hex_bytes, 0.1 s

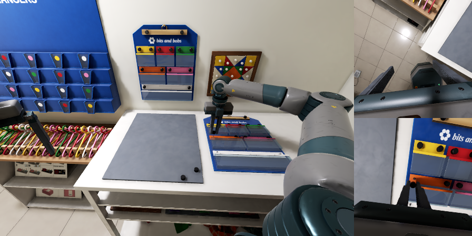R 200 480 604, 0 100 -1, 100 0 -4, 18. L -446 322 273, 0 100 0, 82 0 57, 128. Base. Head -35 33. Camera 1340, 0 55 84, 100 0 0

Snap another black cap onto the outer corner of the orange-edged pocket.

8008067FF800800800FFF800800800800800800000800800800800800
